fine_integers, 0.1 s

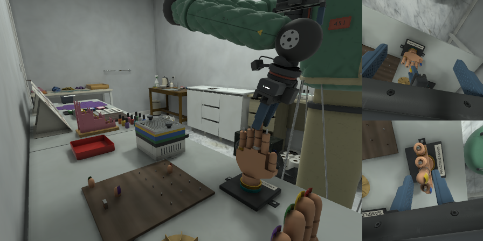R 652 -137 1020, -5 -30 -95, -99 16 0, 32. L 441 -134 1262, 0 0 -100, 0 100 0, 110. Base. Camera 1161 32 1167, -72 -64 -27, -66 75 -2
65171,-13687,102023,18787,-21979,2926,3189,44062,-13418,126194,-1,-31401,-41,11000,0,0,0

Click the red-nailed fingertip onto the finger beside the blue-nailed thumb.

65200,-13695,102761,18772,-21968,2950,3189,44084,-13404,126189,1,-31392,-47,11000,3,-1,1
